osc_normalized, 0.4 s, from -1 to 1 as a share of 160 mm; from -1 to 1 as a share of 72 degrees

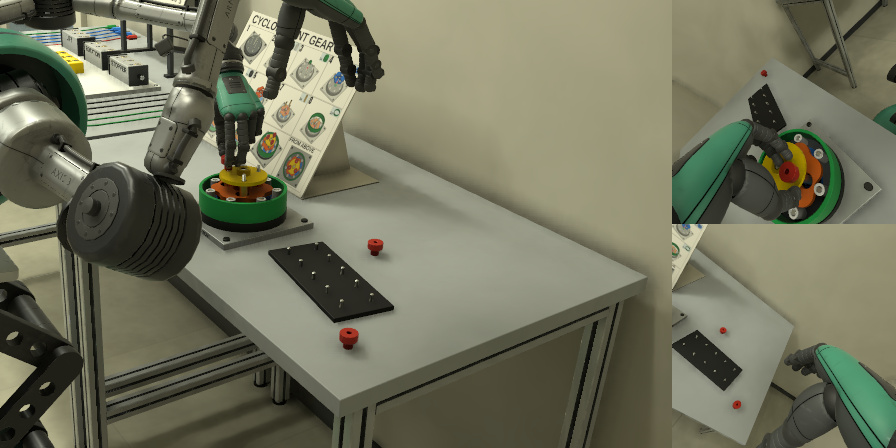R 342 -415 1214, 0 0 -100, 100 0 0, 96, tips 15 -12 123, 21 106 124, 4 106 125, -13 107 122, -28 104 102. L 477 9 965, -1 2 -100, 16 99 1, 32, tips 15 -23 124, 23 -71 126, 6 -70 125, -10 -40 62, -22 -39 57. Base. Camera -217 -1182 1469, 56 71 -41, 80 -59 7

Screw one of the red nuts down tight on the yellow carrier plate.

[0.000, 0.000, 0.000, 0.000, 0.000, 0.000, -1.00, 0.000, 0.000, 0.000, 0.000, 0.000, 0.000, 0.000, 0.000, 0.000, 0.000, 0.000, 0.000, 0.000, 0.000, 0.000, -0.003, -0.005, 0.002, 0.000, -0.005, 0.506, 0.32, 0.000, 0.000, 0.000, 0.000, 0.000, 0.000, 0.000, 0.000, 0.000, 0.000, 0.000, 0.007, 0.000, -0.004, 0.007, 0.000, 0.000, 0.000]
